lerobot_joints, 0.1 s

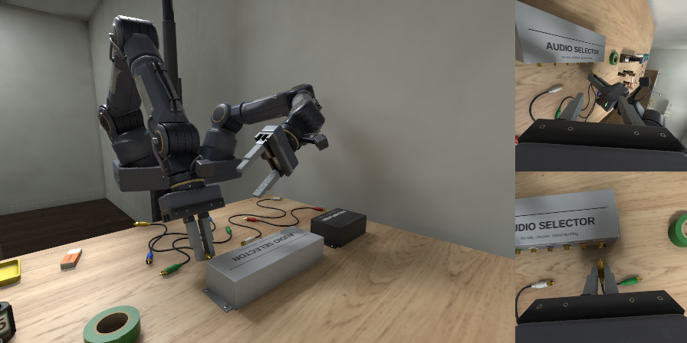R joints -15 62 -20 79 -2 20 -4, 641 -140 827, 37 7 -93, 17 -99 0, 11. L joints 21 71 52 70 -22 43 21, 624 -24 949, 13 -80 -59, 10 -58 81, 65. Torso joints 541. Camera 1075 -301 1061, -83 53 -17, 54 84 0
{"right_j1.pos": -14.8, "right_j2.pos": 62.0, "right_j3.pos": -19.6, "right_j4.pos": 79.2, "right_j5.pos": -1.7, "right_j6.pos": 19.9, "right_j7.pos": -3.9, "right_grip.pos": 10, "left_j1.pos": 21.1, "left_j2.pos": 71.0, "left_j3.pos": 52.0, "left_j4.pos": 69.6, "left_j5.pos": -21.9, "left_j6.pos": 43.1, "left_j7.pos": 20.9, "left_grip.pos": 59, "t1.pos": 540.6}

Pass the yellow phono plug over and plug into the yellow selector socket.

{"right_j1.pos": -14.5, "right_j2.pos": 62.8, "right_j3.pos": -19.4, "right_j4.pos": 77.5, "right_j5.pos": -1.6, "right_j6.pos": 20.8, "right_j7.pos": -3.9, "right_grip.pos": 0, "left_j1.pos": 21.1, "left_j2.pos": 71.0, "left_j3.pos": 52.0, "left_j4.pos": 69.6, "left_j5.pos": -21.9, "left_j6.pos": 43.1, "left_j7.pos": 20.9, "left_grip.pos": 59, "t1.pos": 540.6}
